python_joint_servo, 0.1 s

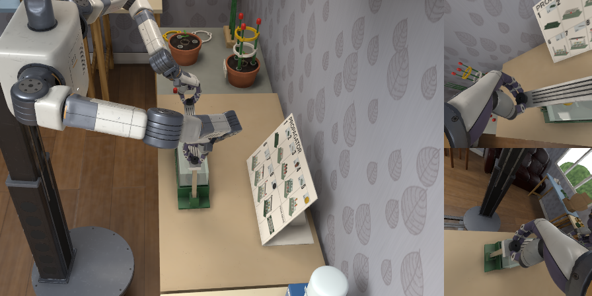R joints 86 8 -122 63 -40 72 62, 488 -18 1036, 0 -1 -100, -90 43 0, 23, tips 15 28 124, 24 66 125, 6 66 124, -10 40 61, -21 40 55. L joints 57 65 -93 124 21 -76 102, 446 294 1036, -1 0 -100, -90 -44 1, 21, tips 15 -28 124, 24 -65 125, 6 -62 124, -10 -40 62, -21 -39 56. Torso joints 930. Camera 522 -1214 2295, 3 71 -71, 100 2 7
right.servo_j([1.492, 0.139, -2.134, 1.100, -0.703, 1.262, 1.084])
right.gripper.move(0.023)
right.move_thumb(0.015, 0.028, 0.124)
right.move_index(0.024, 0.066, 0.125)
right.move_middle(0.006, 0.066, 0.124)
right.move_ring(-0.010, 0.040, 0.061)
right.move_little(-0.021, 0.040, 0.055)
left.servo_j([1.001, 1.138, -1.630, 2.172, 0.366, -1.329, 1.776])
left.gripper.move(0.021)
left.move_thumb(0.015, -0.028, 0.124)
left.move_index(0.024, -0.065, 0.125)
left.move_middle(0.006, -0.062, 0.124)
left.move_ring(-0.010, -0.040, 0.062)
left.move_little(-0.021, -0.039, 0.056)
torso.move(0.930)

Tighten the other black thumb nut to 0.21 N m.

right.servo_j([1.530, 0.284, -2.159, 1.306, -0.643, 0.913, 1.433])
right.gripper.move(0.008)
right.move_thumb(0.017, 0.042, 0.120)
right.move_index(0.023, 0.059, 0.124)
right.move_middle(0.005, 0.060, 0.122)
right.move_ring(-0.010, 0.040, 0.058)
right.move_little(-0.021, 0.040, 0.053)
left.servo_j([1.037, 1.272, -1.680, 2.152, 0.378, -0.895, 1.362])
left.gripper.move(0.006)
left.move_thumb(0.017, -0.047, 0.118)
left.move_index(0.022, -0.053, 0.122)
left.move_middle(0.006, -0.057, 0.122)
left.move_ring(-0.010, -0.040, 0.061)
left.move_little(-0.020, -0.040, 0.055)
